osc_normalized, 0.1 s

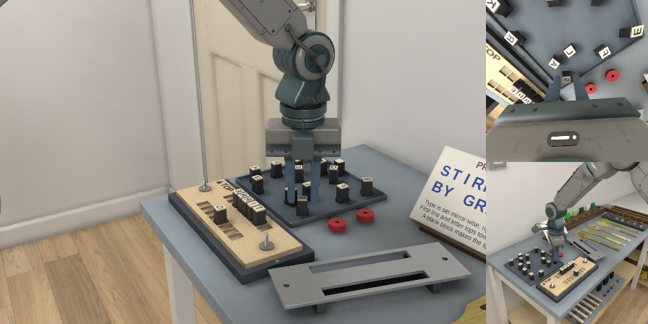R 626 -2 41, -1 1 -100, 90 -44 -1, 24. Base. Camera 283 -721 440, 30 87 -39, 94 -34 -5

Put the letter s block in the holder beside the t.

[-0.001, -0.002, -0.006, 0.000, 0.000, 0.000, 0.56, 0.000, 0.000, 0.000]
